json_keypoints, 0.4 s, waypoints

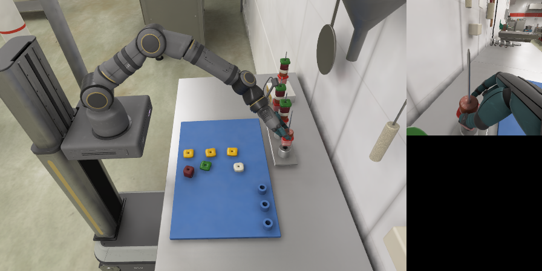R 684 -107 123, 68 0 -73, -1 -100 0, 21, tips 12 17 105, 13 64 105, 5 37 53. Base. Camera 463 -767 794, -6 70 -71, 100 1 -7
{"arm": {"points": [602.3, -106.6, 211.0, 683.9, -86.2, 123.0, 683.6, -127.5, 122.9], "thumb": [11.9, 16.7, 104.6], "index": [12.7, 63.6, 105.1], "middle": [5.4, 37.4, 53.4]}, "base": [0.0, 0.0, 0.000]}

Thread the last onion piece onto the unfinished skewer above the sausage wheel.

{"arm": {"points": [466.6, -70.8, 219.4, 547.9, -45.5, 131.7, 549.1, -91.7, 131.7], "thumb": [12.9, 11.8, 104.6], "index": [12.7, 66.0, 105.1], "middle": [5.4, 36.2, 61.9]}, "base": [0.1, 0.1, 0.000]}
